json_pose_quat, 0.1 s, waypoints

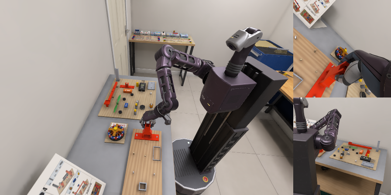R 473 48 988, 2 -2 -100, 97 -25 2, 25, tips 12 21 104, 20 58 105, 4 58 105, -8 36 47, -18 35 43. Base. Camera 591 496 1614, -17 -73 -66, -98 19 4
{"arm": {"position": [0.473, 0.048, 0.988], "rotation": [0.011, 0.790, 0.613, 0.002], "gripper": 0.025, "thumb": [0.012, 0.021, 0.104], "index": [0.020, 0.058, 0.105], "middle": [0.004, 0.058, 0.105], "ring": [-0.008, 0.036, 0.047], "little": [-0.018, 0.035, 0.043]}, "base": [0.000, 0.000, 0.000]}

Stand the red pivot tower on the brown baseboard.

{"arm": {"position": [0.471, 0.048, 0.978], "rotation": [0.010, 0.790, 0.613, -0.001], "gripper": 0.010, "thumb": [0.016, 0.055, 0.088], "index": [0.018, 0.038, 0.098], "middle": [0.004, 0.039, 0.097], "ring": [-0.008, 0.035, 0.047]}}
